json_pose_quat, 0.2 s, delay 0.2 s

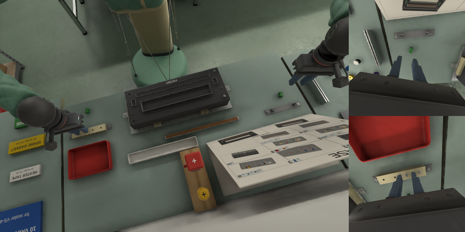R 793 -182 39, 0 0 -100, 23 -97 0, 25. L 660 637 104, 0 0 -100, -8 -100 0, 28. Camera 975 241 665, -34 -7 -94, 1 100 -8
{"right": {"position": [0.793, -0.182, 0.039], "rotation": [0.001, -0.993, -0.115, -0.001], "gripper": 0.025}, "left": {"position": [0.660, 0.637, 0.104], "rotation": [0.001, -0.999, 0.042, 0.001], "gripper": 0.028}}

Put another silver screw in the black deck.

{"right": {"position": [0.792, -0.182, 0.029], "rotation": [0.000, -0.993, -0.119, 0.000]}, "left": {"position": [0.660, 0.636, 0.104]}}
